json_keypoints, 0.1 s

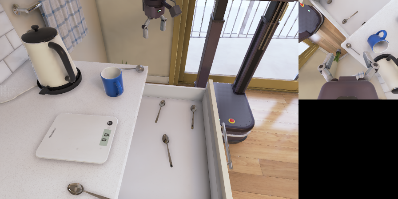R 566 -535 1128, 0 1 -100, 77 -64 -1, 70. Camera 1169 -467 1415, -70 -10 -71, -14 99 -1
{"arm": {"points": [566.7, -535.8, 1247.6, 531.8, -506.6, 1127.8, 601.0, -563.7, 1127.4]}}

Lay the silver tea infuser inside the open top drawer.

{"arm": {"points": [553.6, -562.8, 1247.5, 514.5, -539.4, 1127.7, 591.9, -585.0, 1127.2]}}
